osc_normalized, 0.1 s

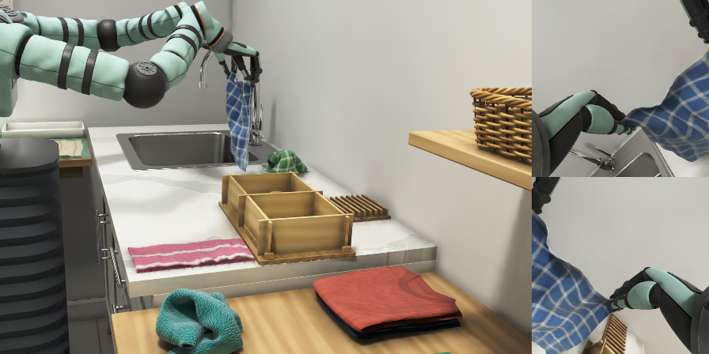R 626 -74 284, 26 0 -96, 96 0 26, 0, tips 13 37 105, 19 45 106, 3 40 106. L 626 110 284, 26 0 -97, -97 0 -26, 0, tips 12 -34 106, 17 -44 106, 4 -42 105. Base. Camera 167 -1450 443, 33 90 -27, 94 -34 3

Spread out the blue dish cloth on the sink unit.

[0.003, 0.003, -0.029, 0.000, 0.000, 0.000, 1.00, 0.000, 0.000, 0.000, 0.000, 0.000, 0.000, 0.000, 0.000, 0.000, 0.003, 0.009, -0.029, 0.000, 0.000, 0.000, 1.00, 0.000, 0.000, 0.000, 0.000, 0.000, 0.000, 0.000, 0.000, 0.000, 0.000, 0.000, 0.000]
